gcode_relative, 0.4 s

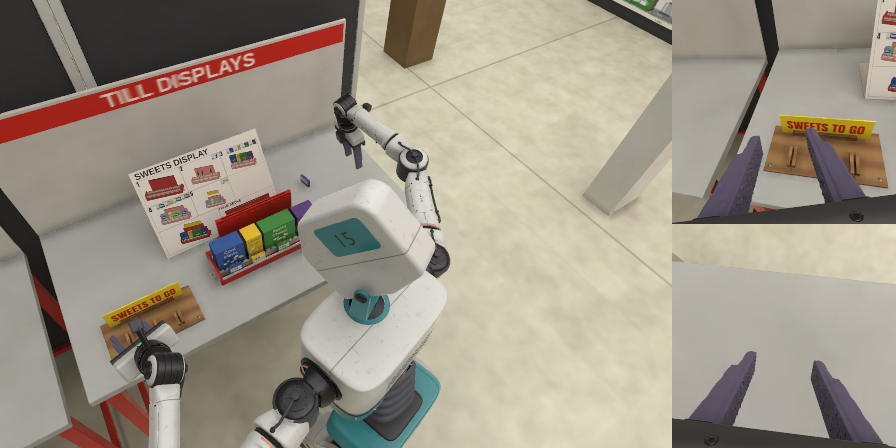R 545 -550 968, -7 -19 -98, -95 32 0, 64. L 476 381 1087, 82 0 -57, 0 -100 0, 51. Base. Camera -156 422 2108, 38 -49 -79, -75 -66 5

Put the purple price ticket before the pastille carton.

T1 G91 G1 X0.4 Y0.5 Z0.3
M100 (base) 0.4 0.0 11.3
